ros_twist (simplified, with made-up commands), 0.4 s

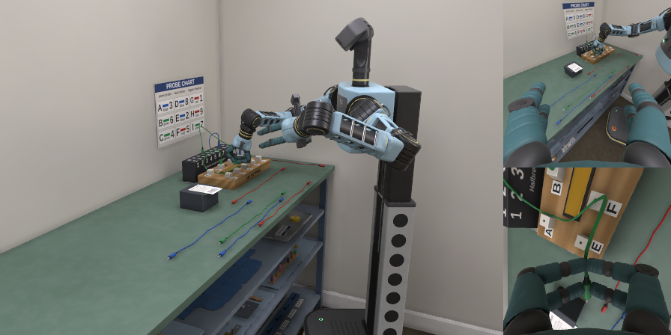R 531 -228 119, 33 -16 -93, -94 6 -34, 0, tips 19 -6 107, 19 5 107, -19 10 107, -19 -11 108. L 362 461 392, 31 -86 -40, -94 -34 0, 112, tips 19 66 131, 19 -66 131, -19 -66 131, -19 66 131. Base. Camera 443 1759 685, 1 -96 -28, -100 -1 0

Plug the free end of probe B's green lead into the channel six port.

right_twist: {linear: {x: 0.106, y: -0.214, z: 0.103}, angular: {x: -0.28, y: -0.51, z: -0.17}}
right_gripper: {position: 0.000}
right_thumb: {thumb_x: 0.000, thumb_y: 0.000, thumb_z: 0.000}
right_index: {index_x: 0.000, index_y: 0.000, index_z: 0.000}
right_middle: {middle_x: 0.000, middle_y: 0.000, middle_z: 0.000}
right_ring: {ring_x: 0.000, ring_y: 0.000, ring_z: 0.000}
left_twist: {linear: {x: 0.000, y: 0.000, z: 0.000}, angular: {x: 0.00, y: 0.00, z: 0.00}}
left_gripper: {position: 0.112}
left_thumb: {thumb_x: 0.000, thumb_y: 0.000, thumb_z: 0.000}
left_index: {index_x: 0.000, index_y: 0.000, index_z: 0.000}
left_middle: {middle_x: 0.000, middle_y: 0.000, middle_z: 0.000}
left_ring: {ring_x: 0.000, ring_y: 0.000, ring_z: 0.000}
cmd_vel: {linear: {x: 0.000, y: 0.000}, angular: {z: 0.000}}
